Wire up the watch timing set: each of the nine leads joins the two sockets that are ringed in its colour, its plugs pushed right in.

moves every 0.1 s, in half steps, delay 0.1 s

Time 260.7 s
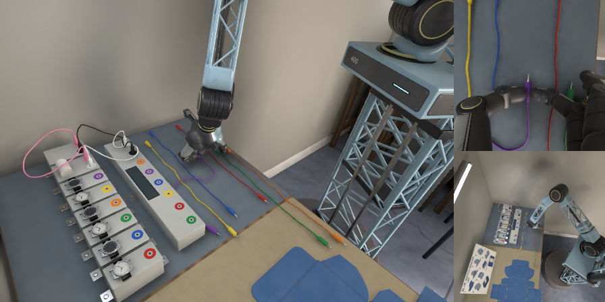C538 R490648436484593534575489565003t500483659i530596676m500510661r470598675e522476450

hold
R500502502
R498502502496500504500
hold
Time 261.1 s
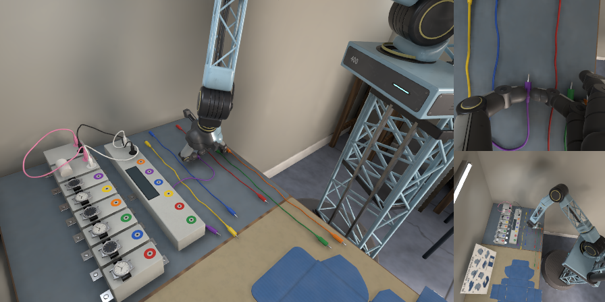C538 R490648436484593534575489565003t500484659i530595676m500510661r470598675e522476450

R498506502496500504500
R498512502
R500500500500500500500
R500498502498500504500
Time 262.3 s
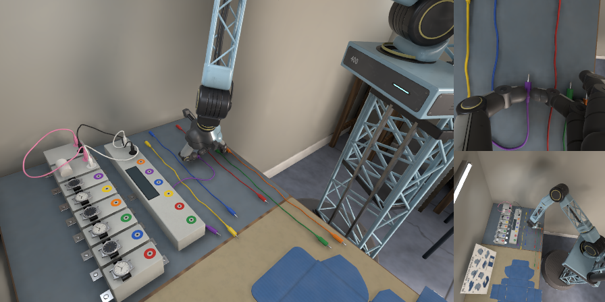C538 R490648436486593533575489565003t500484659i530595676m500510661r470596675e522476451

R500500500500500500500
R500500500
hold
hold
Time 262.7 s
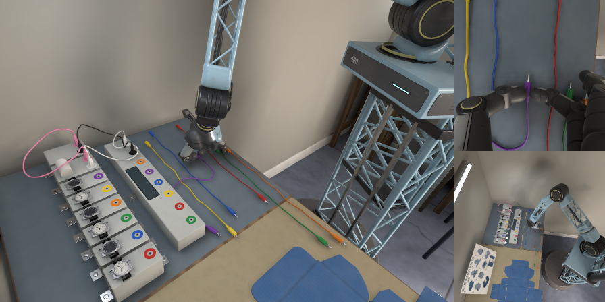C538 R490648436486593533575488565003t500484659i530595676m500510661r470596676e522476451

hold
Rt500512492m500481488r500499500
Rt500499500m500499500r500501500
Rm500501500r500501500
Rt500499500r500500501
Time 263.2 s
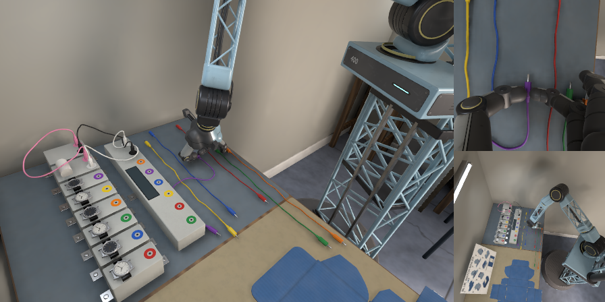C538 R490648436486593533575488565004t500483659i530595676m500510661r470597675e522476451

Rt500499500m500502500r500499500
Rt500498500m500502500r500499500
Rt500495500i500502499m500505500r500501499
Rt500493499i500515492m500508499r500515492
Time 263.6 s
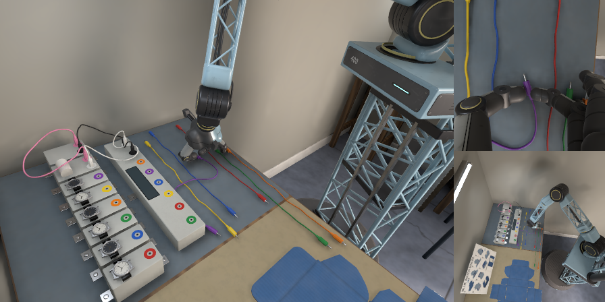C538 R490648436486593533575488565007t500482659i530595676m500512661r470597675e522476451

Ri500520489m500509499r500517490
Rt500497499i500520488m500506499r500519488
Ri500516489r500515489
Ri500511491r500511491
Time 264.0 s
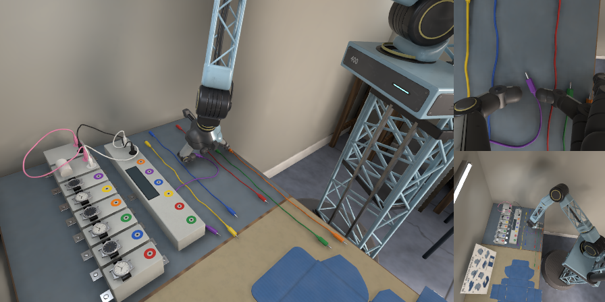C538 R490648436486593533575489565021t500476658i530615665m500521660r470615665e522476451

hold
Rt500501500r500503497
Ri500502498r500502498
hold
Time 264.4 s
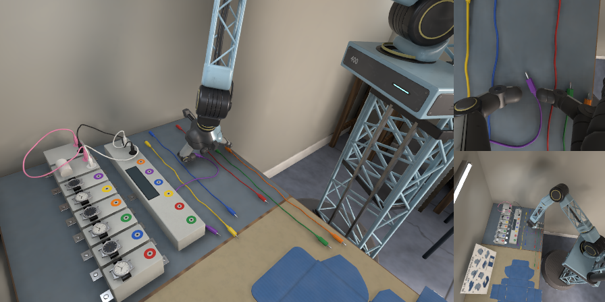C538 R490648436485593533575489565021t500477658i530624658m500521660r470624658e522476451

R500498500500500502500
R498492502498500506500
R498482502496500506500
R500474502
R502476500
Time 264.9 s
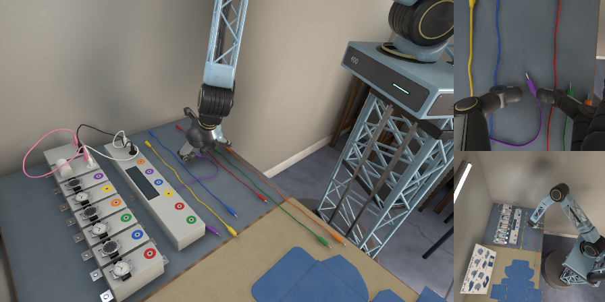C538 R490646437483593532575492565021t500477658i530624657m500521660r470624657e523474452

hold
R498496500
hold
hold
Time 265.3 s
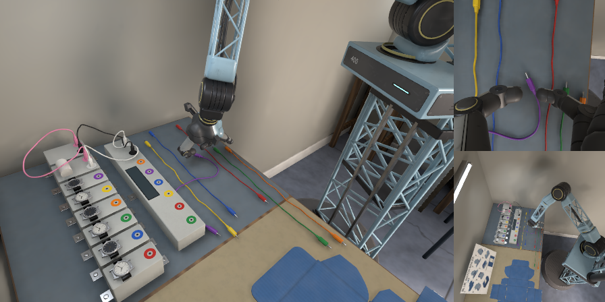C538 R490643436483593531575492565021t500477658i530624657m500521660r470624657e524471452

R500484500
R500468500502498502500
R500462500506486504500
R502470502512474508500
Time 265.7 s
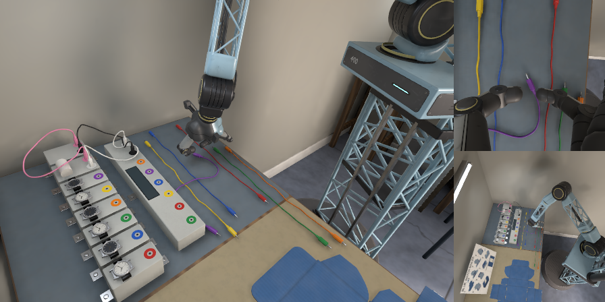C538 R490640437482593532575492566021t500477658i530624657m500521660r470624657e525468452

R504482504516466512500
R506494506518462512500
R506508508520460513500
R504520508518462512500
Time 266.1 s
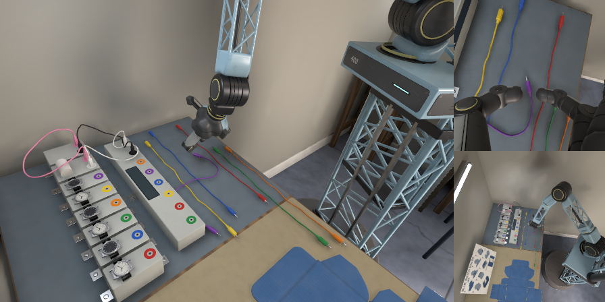C538 R490636437468588535559490580021t500477658i530624657m500521660r470624657e527464446

R504532506514468512500
R506538504510478508500
R504536504506488506500
R500530500
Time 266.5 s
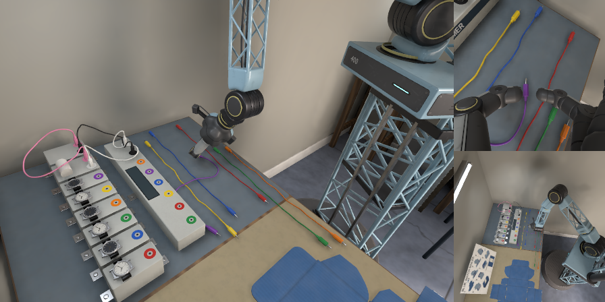C538 R490641439454582534540485590021t500477658i530624657m500521660r470624657e524472442

R500518500
hold
hold
hold
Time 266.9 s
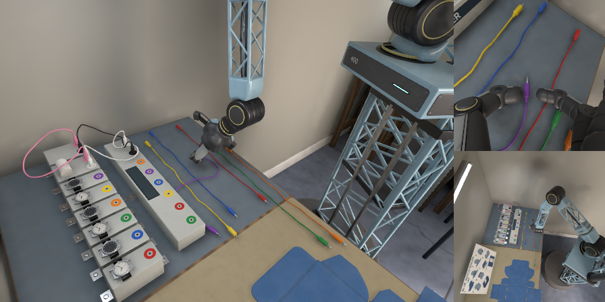C538 R490645439452581534538484591021t500477658i530624657m500521660r470624657e522477442

R500502500
R498506502
R498510502500500498500
R498512500
R500512500
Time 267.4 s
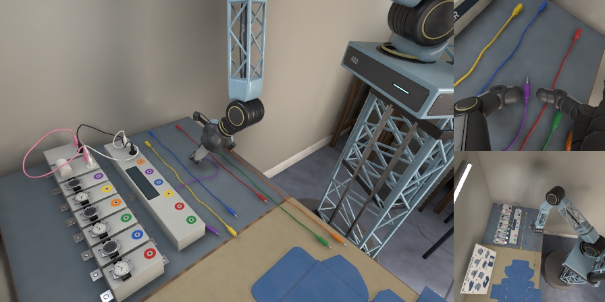C538 R490646439452581534538484591021t500477658i530624657m500521660r470624657e521478442

R500512500
R500512500
R500510500
R500510500
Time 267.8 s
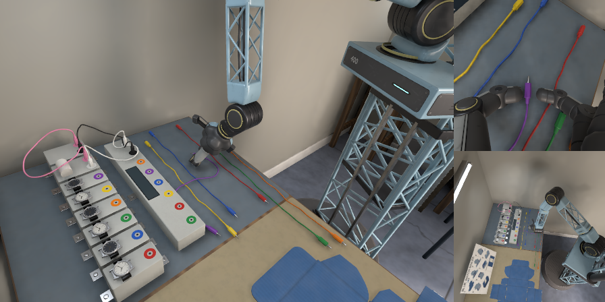C538 R490649439452581534538484591021t500477658i530624657m500521660r470624657e520480441

R500508500
R500500500
R502498502t500499501
hold
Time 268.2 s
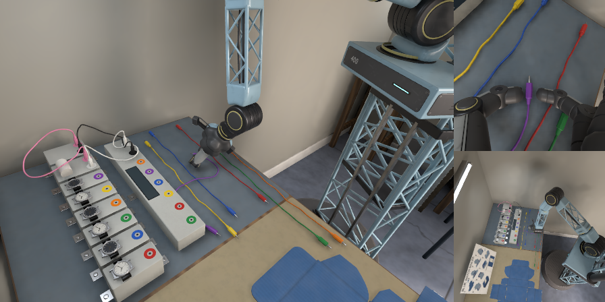C538 R490650439452581534538484591020t500478657i530624657m500521660r470624657e520481441

hold
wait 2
Rt500501501m500498500
R500502500t500505500m500495500
Rm500495500
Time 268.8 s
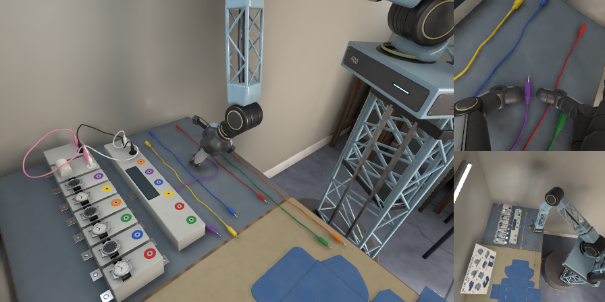C538 R490650439452581534538484591020t500478658i530624657m500520660r470624657e520481441

R500504500m500495500
Rt500503500m500495500
Rm500495500
Rt500503501m500495500
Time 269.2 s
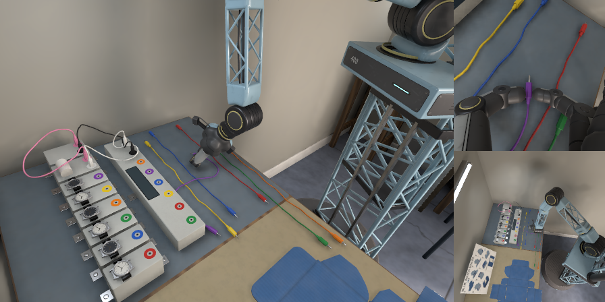C538 R490650439452581534538484591009t500482657i530624657m500514660r470624657e520481441

Rt500503501m500495500
Rt500504500m500498500
R500504502t500500499m500497498
R500502502t500503497i500496503m500492495r500496503
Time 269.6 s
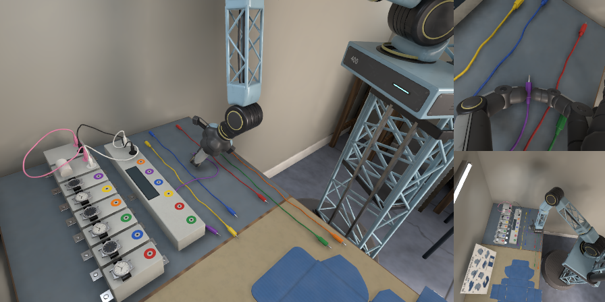C538 R490650439452581534538484591004t500484658i530624657m500512661r470624657e520481441

R500496502t500509494i500494505m500482488r500495505
R500488500t500516489i500492506m500473480r500493506
R500472500t500516490i500492506m500475482r500492506
R500454500t500514492i500492506m500478486r500492506
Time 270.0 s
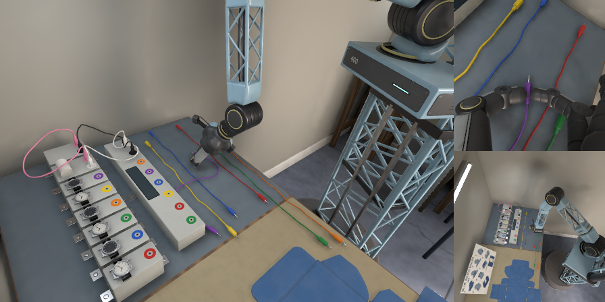C538 R490648439452581534538484591004t500484658i530618662m500511660r470619662e520480441

R500428498t500510494i500492505m500484490r500492506
R502406492i500492505r500492505
R503396480t500511493i500492505m500482489r500492505
R503398470500500500500t500513492i500492504m500479487r500492505
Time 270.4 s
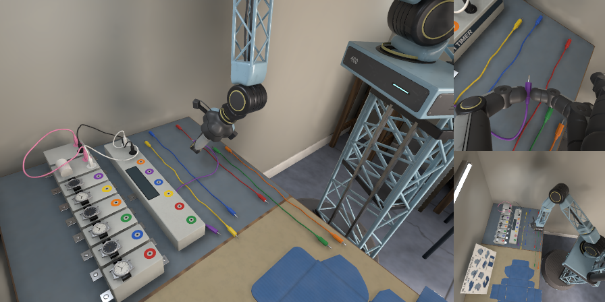C538 R490632438452581534538484591004t500484658i530608668m500511660r470609669e526466441

R503404460t500515490i500493504m500476484r500492505
R503408450t500517489i500493504m500473481r500492505
R506414436t500519487m500471478r500495503
R504420428t500521485i500495503m500468475
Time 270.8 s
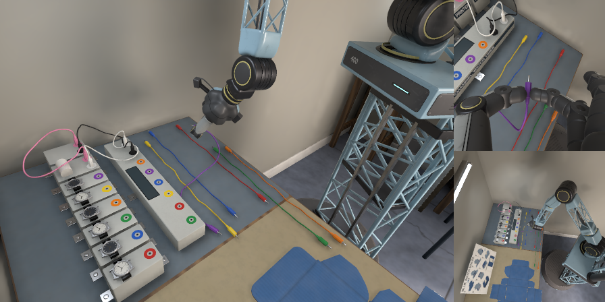C538 R491612429452581534538485591004t500484658i530600673m500511661r470600675e539448437

R504426424i500495502
R504430422e545458477
R506430420i500498501
R506430420
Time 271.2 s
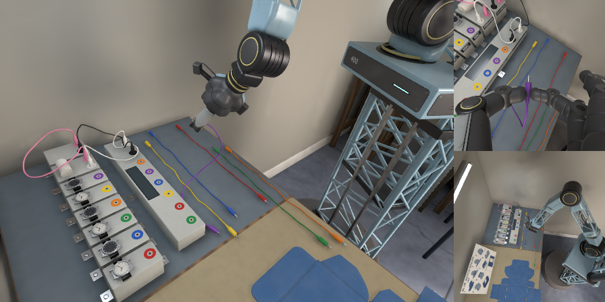C538 R492597413452581534538484591004t500484658i530594676m500511661r470598675e550436430

R504430420
R506430420t500520486i500499501m500470477
R504430422t500517488i500498501m500474481r500499500
R506430422t500516489m500475483
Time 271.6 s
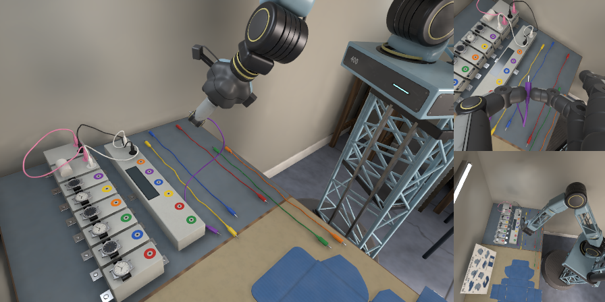C538 R493582396452581534538484591004t500484658i530594676m500511661r470598675e558430426

R506430422i500499500m500475482
R506428424t500515490m500478485r500498501
R504422428t500517489m500475482r500497501
R504416438t500515490m500478485
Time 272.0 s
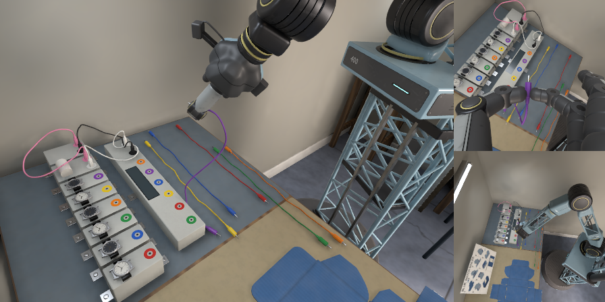C538 R495567380453581534538484591004t500484658i530593677m500511661r470597676e565425423

R503410448t500517489i500501500m500475482
R503404458t500519487m500472479
R503400468t500520485m500470476
R503398480t500521485m500468475
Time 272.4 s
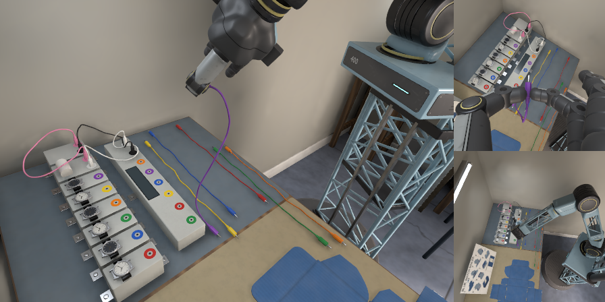C538 R495548370453581534538484591004t500484658i530594677m500511661r470594677e572420424

R500396492
R498396498
R500402500
R500414500
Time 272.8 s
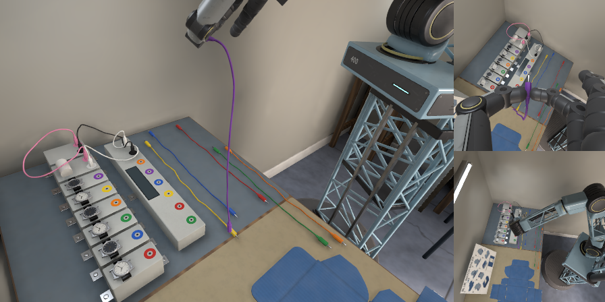C538 R496526368452581534538484591004t500484659i530594677m500511661r470594677e582414428

R500436500
R500460504
R505480520500500502500
R515494536
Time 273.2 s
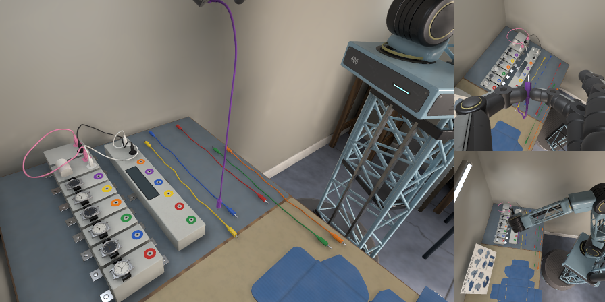C538 R496515368453581534538484591004t500484659i530594677m500511661r470594677e588410431

R523498545
R523500545t500520486m500470477
R521502545t500517488i500497501m500475482r500496501
R521500545t500514491i500494502m500479486r500493502
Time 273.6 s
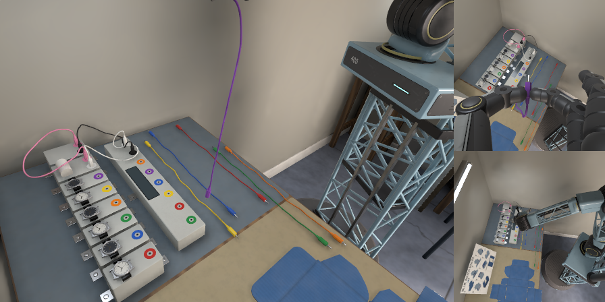C538 R500514377452581534538485591004t500484659i530594677m500511661r470594677e596407435

R521498545t500511493i500495502m500484490r500495502
R521500545i500499500r500501500
R521500545i500503499r500504499
R521498545
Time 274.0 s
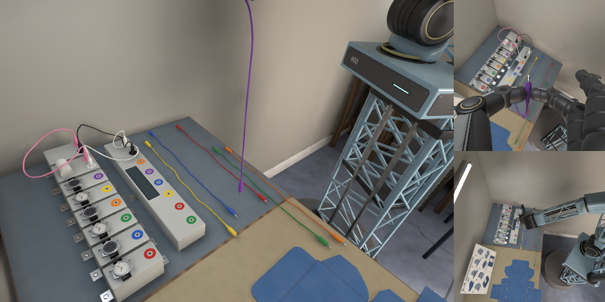C538 R504514386452581534538485591004t500484659i530590678m500511661r470590678e604403439

R523498545
R521500545i500502499r500502499
R521500545
R519500541
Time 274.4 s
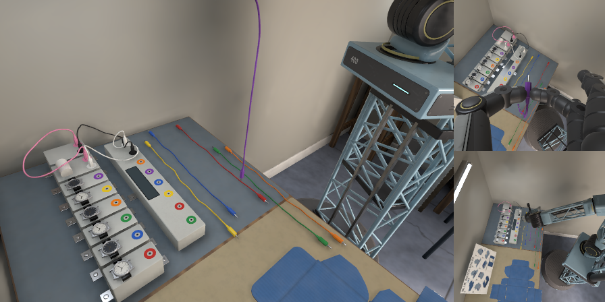C538 R509514395452581534538485591004t500484659i530593677m500511661r470593677e614401441

R513500526
R506500510
hold
hold
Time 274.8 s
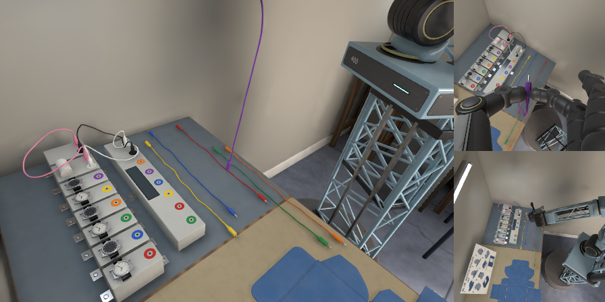C538 R511514400452581534538485591004t500484659i530593677m500511661r470594677e620400443

hold
hold
hold
R500514500502496498500
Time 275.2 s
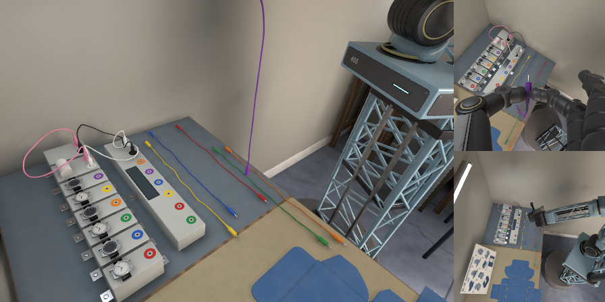C538 R511514400452581534538485591004t500484659i530593677m500511661r470594677e619400443

R500530500504490498500
R500552500512474496500
R500564502518458494500
R502570502522448495500t500512492i500501500m500483489r500501500
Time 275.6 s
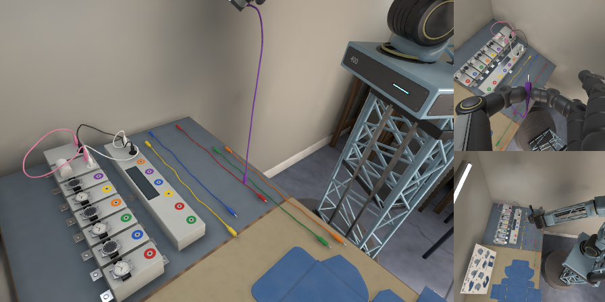C538 R511522400450580532526478594004t500484659i530594677m500511661r470594677e616400442

R502568502522448495500t500514491m500480487
R502564502522448495500t500516489m500477484
R500562502522448493500t500518488m500474481
R496560502522450495500t500520486m500471478
